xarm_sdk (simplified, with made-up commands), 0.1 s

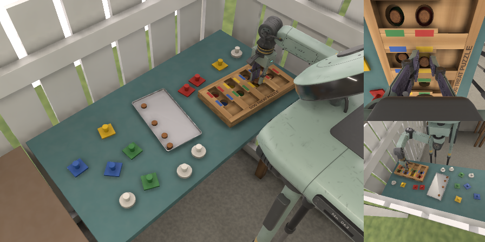R 572 -286 59, 0 0 -100, -100 3 0, 23. Base. Camera -24 569 996, 50 -38 -78, -61 -80 0
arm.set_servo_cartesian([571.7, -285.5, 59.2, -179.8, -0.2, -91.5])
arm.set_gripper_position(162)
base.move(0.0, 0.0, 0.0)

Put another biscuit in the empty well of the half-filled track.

arm.set_servo_cartesian([571.5, -285.4, 59.1, -179.8, -0.2, -91.5])
arm.set_gripper_position(156)
base.move(-0.1, 0.0, 0.0)
